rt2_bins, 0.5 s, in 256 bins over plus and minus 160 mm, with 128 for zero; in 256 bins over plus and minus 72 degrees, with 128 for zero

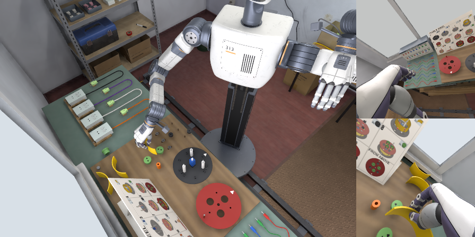R 489 -313 132, 0 0 -100, 89 -45 0, 0, tips 15 39 124, 24 51 125, 7 52 125, -9 40 58, -21 40 53. L 250 300 568, 0 0 -100, -100 0 0, 96, tips 15 12 123, 21 -106 124, 4 -106 125, -13 -107 122, -28 -104 102. Base. Camera 908 164 1177, -49 -32 -81, -46 89 -7

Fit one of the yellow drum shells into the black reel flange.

0 119 194 139 128 128 91 255 128 128 128 128 128 128 128 128 128 127 129 127 128 128 128 128 128 128 128 128 128 0 128 128 128 128 128 128 128 128 128 128 128 128 128 128 128 128 128 128
